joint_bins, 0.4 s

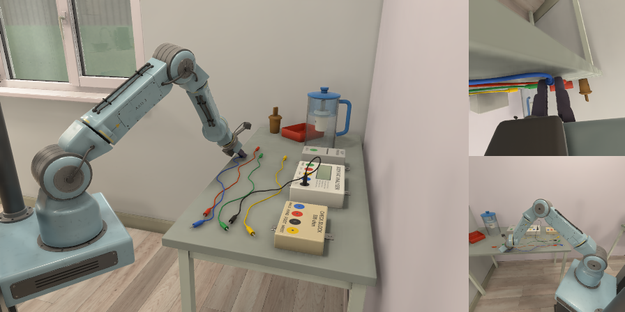R joints -7 50 15 97 52 -21 137, 718 177 795, 71 11 -70, -16 99 0, 11. Torso joints 426. Base. Camera -16 -880 1268, 51 78 -35, 84 -55 0

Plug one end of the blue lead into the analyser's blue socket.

125 123 123 128 128 136 119 1 128 128 128 128
